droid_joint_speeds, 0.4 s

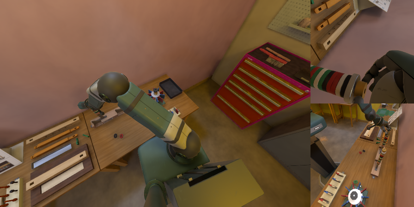R joints -44 50 94 -23 -63, 585 473 298, 76 -1 -65, 2 100 0, 15, tips 17 25 106, 18 65 107, 7 43 74. Torso joints 780. Base. Camera 6 151 978, 50 -18 -84, -33 -94 0

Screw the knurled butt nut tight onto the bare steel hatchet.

[0.05, 0.02, -0.43, 1.01, 1.01, 1.00, 0.003, 0.011, -0.001, 0.003, -0.011, -0.001, 0.000, 0.000, -0.009, 0.000, 0.000, 0.000, 0.000]
